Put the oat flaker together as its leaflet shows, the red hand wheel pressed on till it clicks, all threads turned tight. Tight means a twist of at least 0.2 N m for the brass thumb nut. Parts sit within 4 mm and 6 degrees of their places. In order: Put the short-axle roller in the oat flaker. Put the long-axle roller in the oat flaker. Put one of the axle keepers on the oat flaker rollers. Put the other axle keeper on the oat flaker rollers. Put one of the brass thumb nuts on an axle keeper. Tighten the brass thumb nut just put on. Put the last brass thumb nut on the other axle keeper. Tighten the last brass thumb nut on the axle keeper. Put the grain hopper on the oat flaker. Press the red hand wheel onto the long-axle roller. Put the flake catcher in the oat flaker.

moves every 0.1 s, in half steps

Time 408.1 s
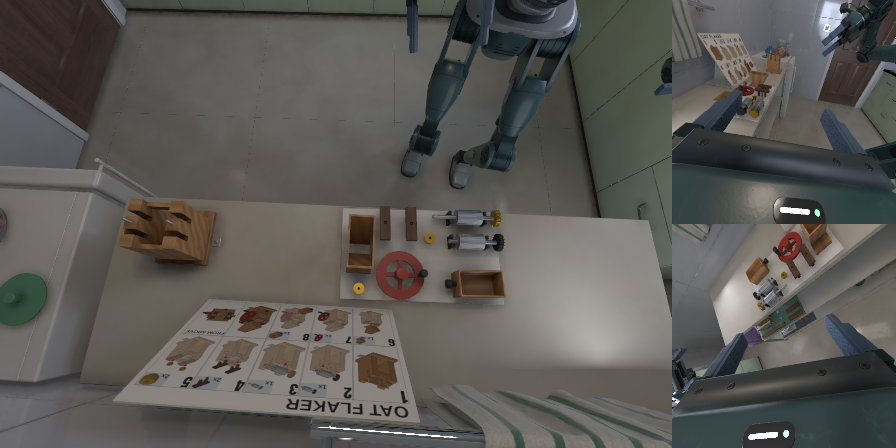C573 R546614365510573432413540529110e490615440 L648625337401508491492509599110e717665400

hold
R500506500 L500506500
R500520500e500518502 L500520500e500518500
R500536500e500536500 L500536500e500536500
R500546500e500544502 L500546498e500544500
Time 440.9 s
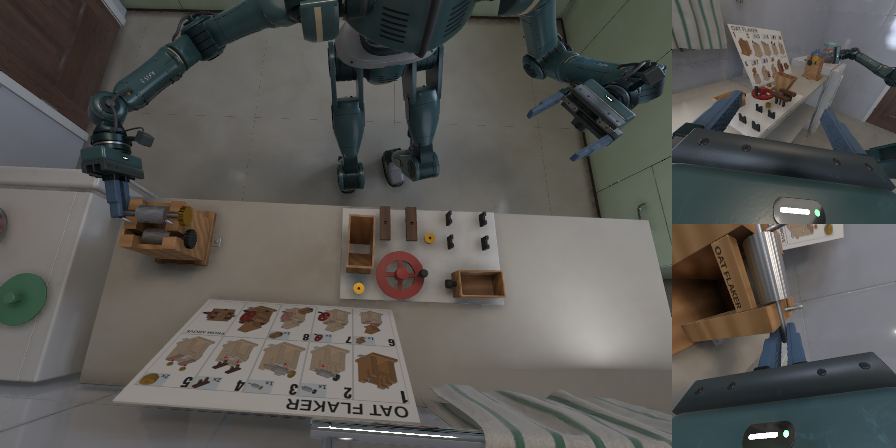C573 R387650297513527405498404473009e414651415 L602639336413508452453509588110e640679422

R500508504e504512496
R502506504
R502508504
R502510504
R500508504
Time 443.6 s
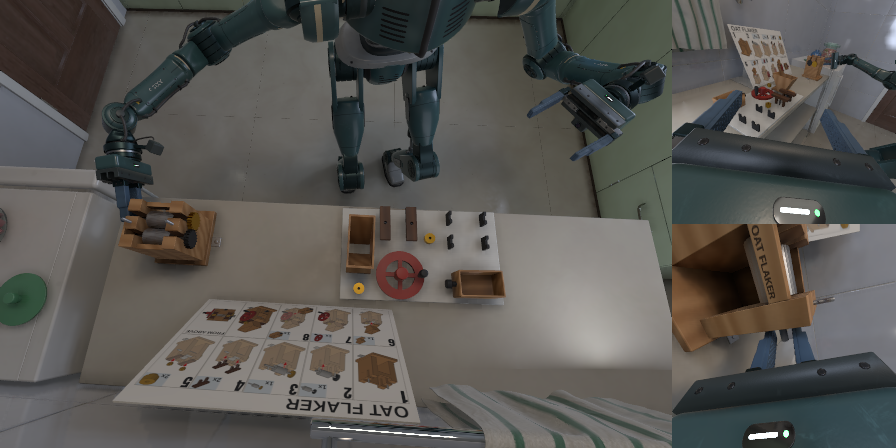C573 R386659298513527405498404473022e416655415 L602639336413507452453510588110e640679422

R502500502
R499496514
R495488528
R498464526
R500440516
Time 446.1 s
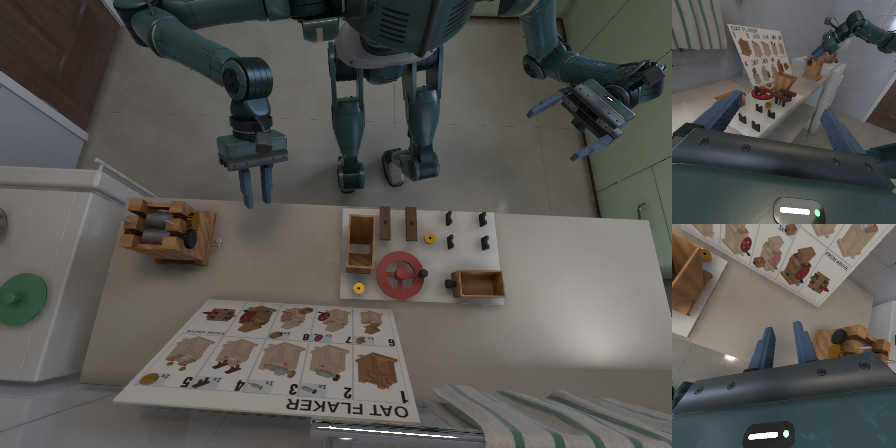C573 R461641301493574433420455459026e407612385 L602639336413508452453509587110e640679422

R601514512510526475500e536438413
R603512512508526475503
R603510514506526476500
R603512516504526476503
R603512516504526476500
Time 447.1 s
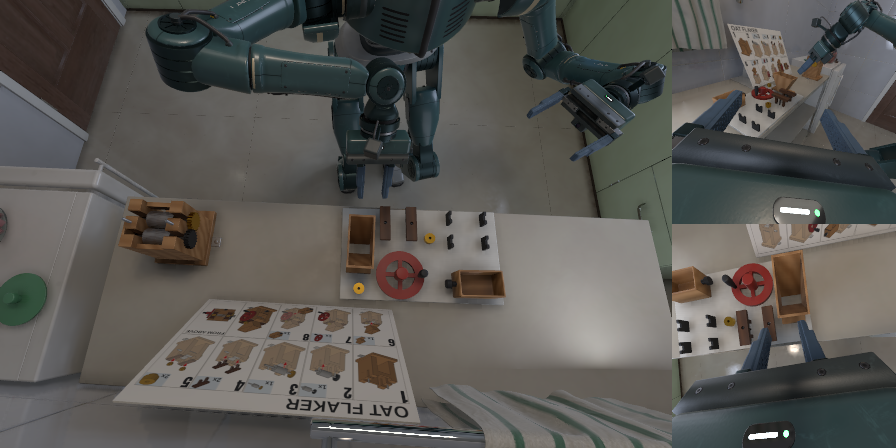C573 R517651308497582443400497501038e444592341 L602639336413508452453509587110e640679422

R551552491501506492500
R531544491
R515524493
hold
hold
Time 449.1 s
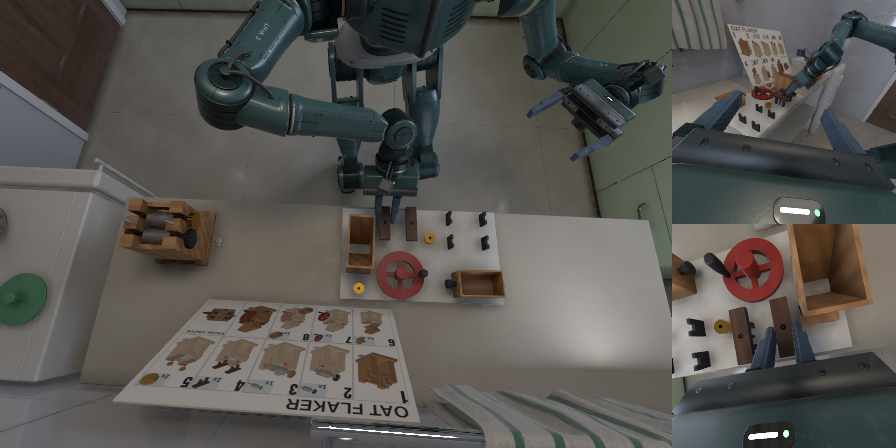C573 R523673301498582443400500504023e454603333 L602639336413508452453510588110e640679422

hold
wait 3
R500484500
R498464500
R490440501
R480422500
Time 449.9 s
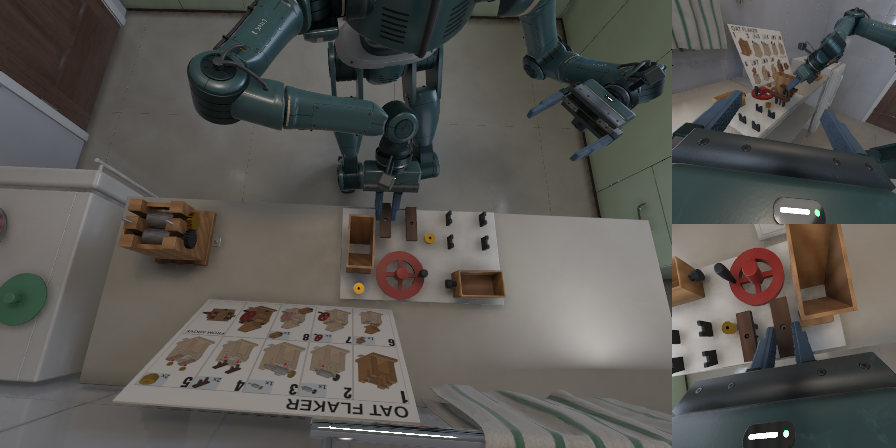C573 R523665302498582443400501504022e452600335 L602639336413507452453509588110e640679422

R462416500e455458534
R444422499e442464545
R426438497e427482553
R412454496e420500561
R404466493e417512567
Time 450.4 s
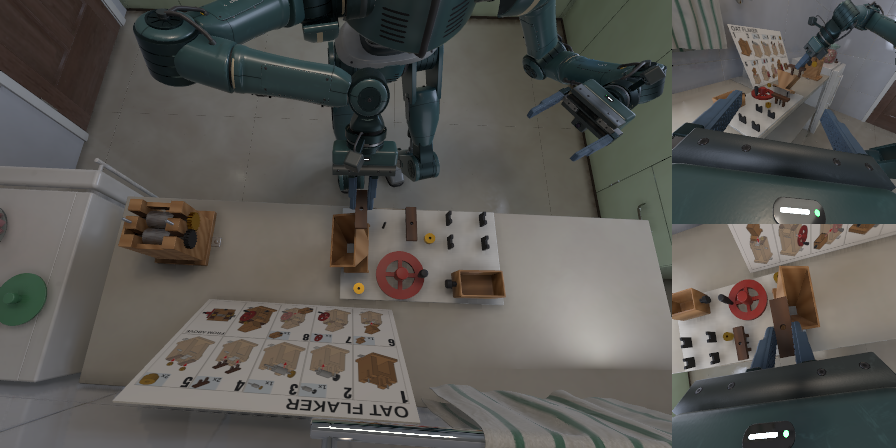C573 R506646301498582443400501504022e434593348 L602639336413507452453509588110e640679422

R402476493
R400480493
R400480493
R402480493
R400482491
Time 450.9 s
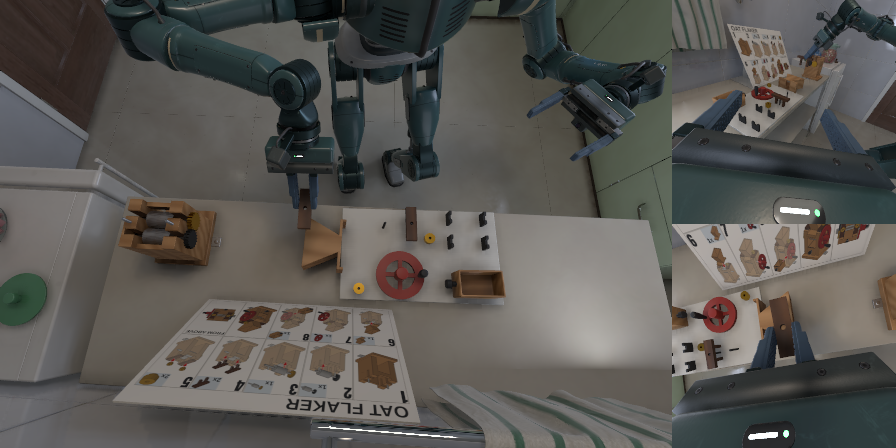C573 R478640299498582443400501504022e415602368 L602639336413507452453509588110e640679422

R400480491
R400478493
R400480493
R400480493
R400482493
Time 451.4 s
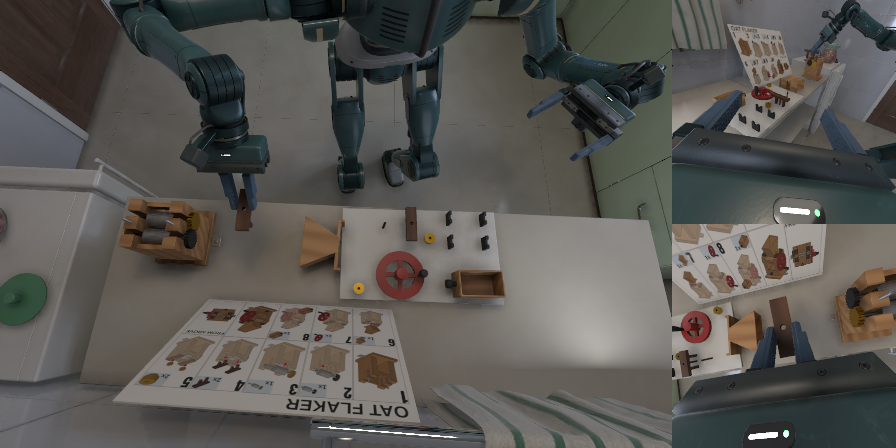C573 R451635297498583444400501505022e407611385 L602639336413507452453509588110e640679422

R400480493500502500500
R400480493
R400480493
R400482493
R400484493
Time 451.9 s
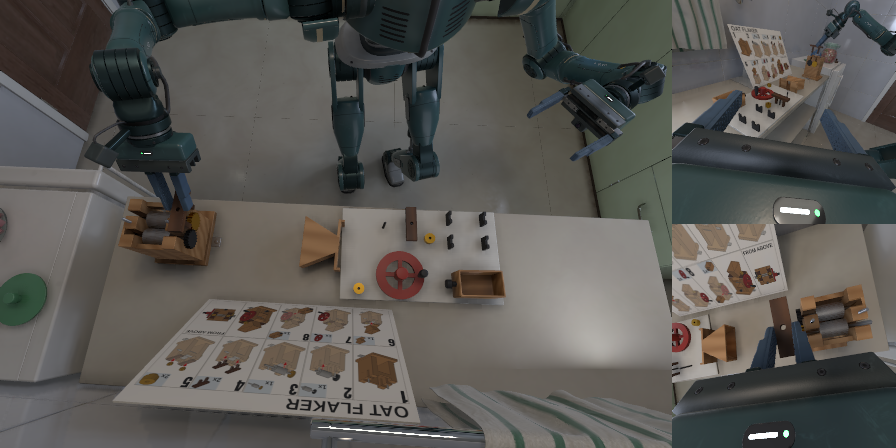C573 R423630296498583444400501505022e405615392 L602639336413507452453509588110e640679422

R400488497
R400496499e500508504
R403506501e500510500 Le502502496
R415514502
R443526503
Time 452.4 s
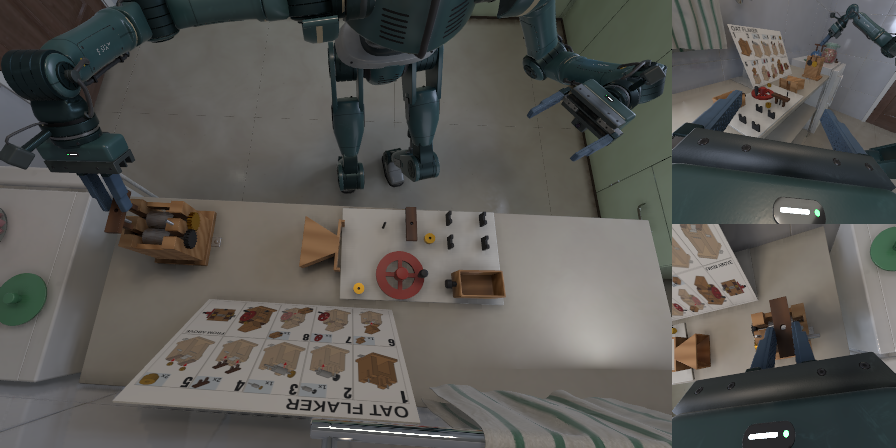C573 R397630296498583444400501505022e405617394 L602639336413508452453510588110e640679422

R474538502
R492524499
R498508500
hold
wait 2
R498500502500502500500
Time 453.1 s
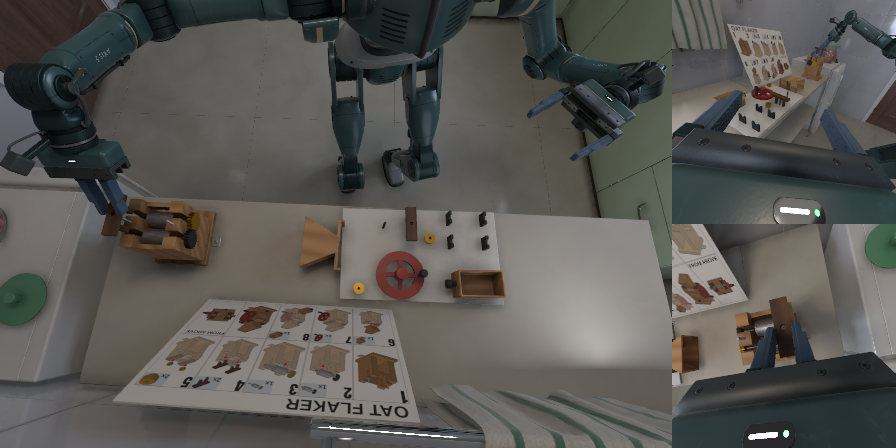C573 R393635296497583444400501505022e405618395 L602639336413508452453509588110e640679422

R496504502500502502500
R498508502
R500510500
R500510500
R500510500
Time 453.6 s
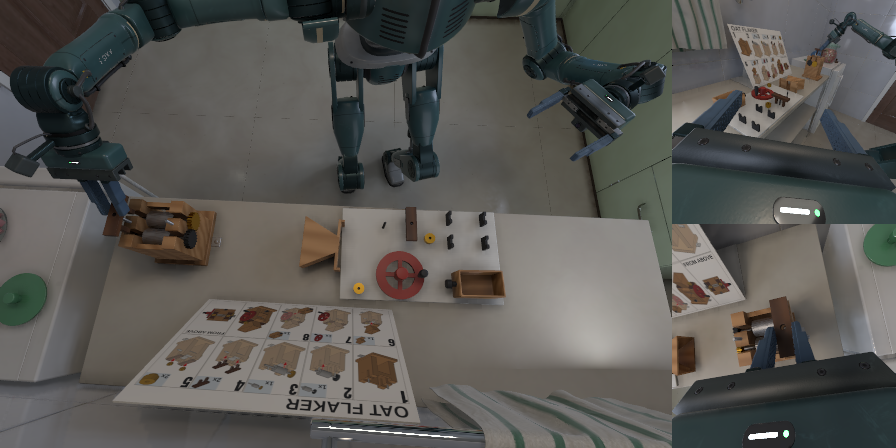C573 R393637296496583444400500506022e405619396 L602639336413508452453509588110e640679422

R500510500
R500512500
R500512500
R500510500
R500510500
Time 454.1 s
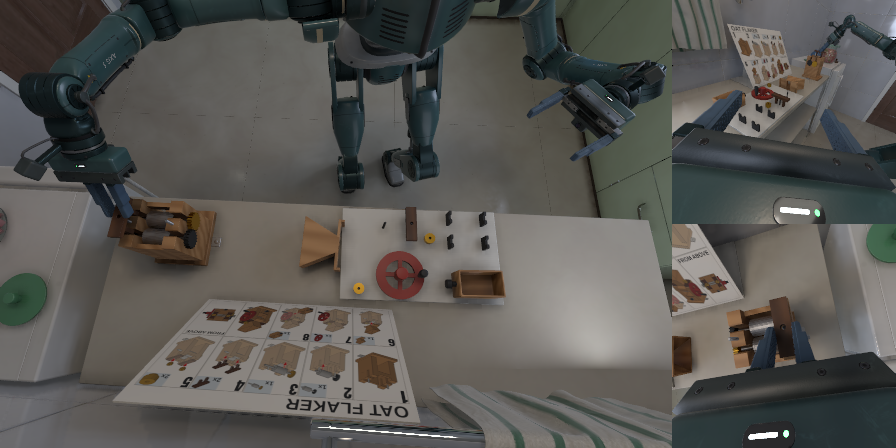C573 R392640296496583444400500506022e405620397 L602639336413508452453509588110e640679422

R500510500
R500510500
R500510500
R500510500
R500510500
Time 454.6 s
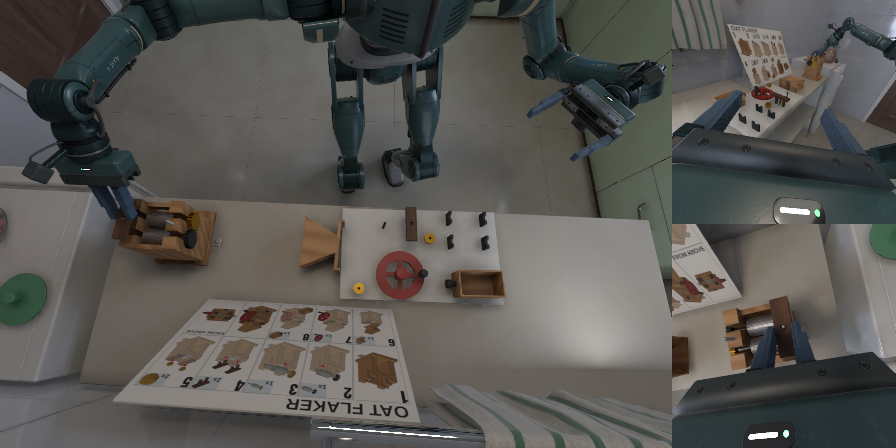C573 R392643296496583444400500506022e405620398 L602639336413508452453509588110e640679422

R500510500
R500512500
R500512500
R502510500
R502510500
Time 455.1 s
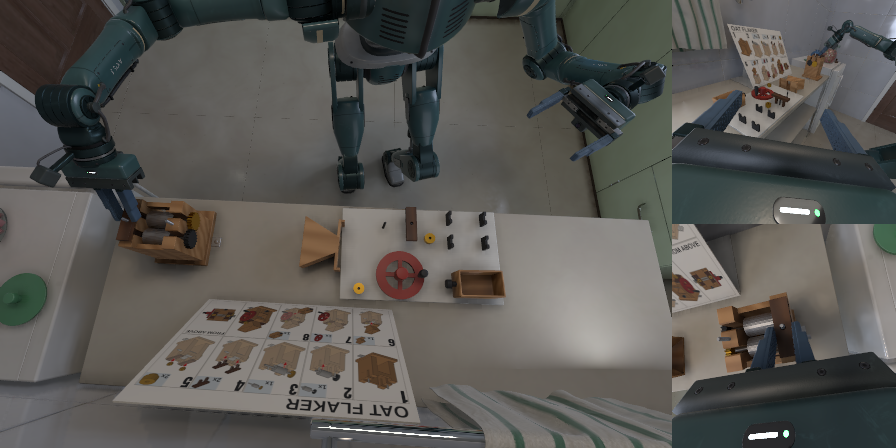C573 R393646296496583444400500506022e405620399 L602639336413508452453509588110e640679422

R500510500
R500512500e502510500
R500516500
R500518500500502498500
R498502498500500500500
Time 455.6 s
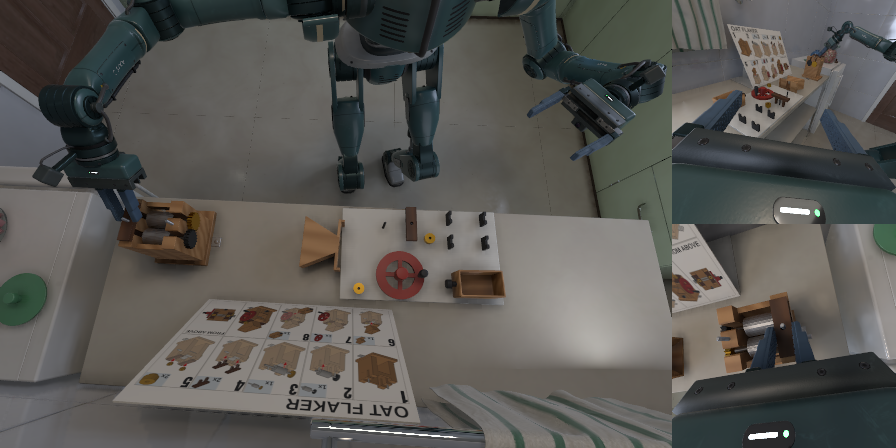C573 R393647296496582443400499507023e405622399 L602639336413507452453510588110e640679422

R498502500
hold
hold
R500502500
hold
R500502500502500498512
